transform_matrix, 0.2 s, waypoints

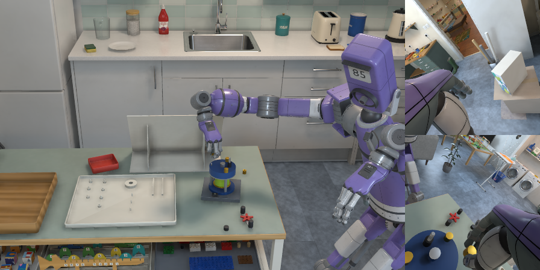R 553 -305 199, 0 -1 -100, -17 98 -1, 9, tips 14 35 124, 24 59 125, 7 59 125, -10 42 56. L 362 385 397, 0 0 -100, -94 -34 0, 96, tips 15 12 123, 21 -106 124, 4 -106 125, -13 -107 122. Base. Camera 1018 1305 1169, -22 -86 -47, -97 24 2
right matrix: -0.985 -0.173 0.002 0.553 -0.173 0.985 -0.009 -0.305 0.000 -0.009 -1.000 0.199; gripper: 0.009; thumb: 0.014 0.035 0.124; index: 0.024 0.059 0.125; middle: 0.007 0.059 0.125; ring: -0.010 0.042 0.056
left matrix: 0.343 -0.940 0.003 0.362 -0.940 -0.343 0.000 0.385 0.001 -0.003 -1.000 0.397; gripper: 0.096; thumb: 0.015 0.012 0.123; index: 0.021 -0.106 0.124; middle: 0.004 -0.106 0.125; ring: -0.013 -0.107 0.122
base: 0.000 0.000 0.000

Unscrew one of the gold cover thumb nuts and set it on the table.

right matrix: -0.983 0.183 -0.002 0.550 0.183 0.983 0.000 -0.258 0.002 -0.001 -1.000 0.194; gripper: 0.000; thumb: 0.015 0.046 0.121; index: 0.022 0.055 0.123; middle: 0.006 0.055 0.123; ring: -0.010 0.042 0.057
left matrix: 0.342 -0.940 0.002 0.362 -0.940 -0.342 0.000 0.385 0.000 -0.002 -1.000 0.397
